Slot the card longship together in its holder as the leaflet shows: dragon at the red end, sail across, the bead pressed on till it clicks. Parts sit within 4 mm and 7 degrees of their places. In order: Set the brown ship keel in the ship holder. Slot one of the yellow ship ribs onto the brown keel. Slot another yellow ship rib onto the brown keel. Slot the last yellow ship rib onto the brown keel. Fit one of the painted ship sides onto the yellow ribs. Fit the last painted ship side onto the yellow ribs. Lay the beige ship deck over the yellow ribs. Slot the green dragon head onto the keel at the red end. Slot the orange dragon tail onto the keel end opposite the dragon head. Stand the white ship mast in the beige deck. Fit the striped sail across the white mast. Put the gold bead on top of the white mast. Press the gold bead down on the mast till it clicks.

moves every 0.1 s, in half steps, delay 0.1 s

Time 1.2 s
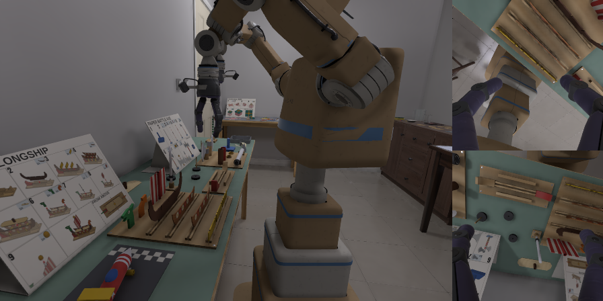C514 R491518509500600499502499400126t500426646i500574647e528440550 L487530425500600500436500577065t500546646i500464647e514448378

L501498459498462499500t500492500i500512500e511490475
L500496460498462499500t500489500i500512500
L498496459500462500500t500488500i500510500
R501498498 L498498459500462500500t500488500i500505500
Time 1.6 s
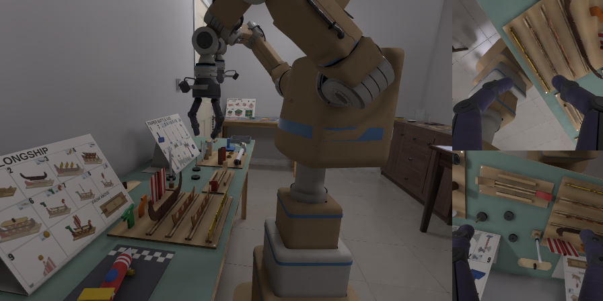C514 R491518509500600499502499400126t500426646i500574647e528440550 L486530417500600500418500557040t500534646i500478647e516447371

L501498459500462500500t500488500i500504500
L501498459499462502500t500497500e510496477
L500498460499462502500t500491497i500516494e514492481
L499498462500462500500t500495500i500501500e510498479
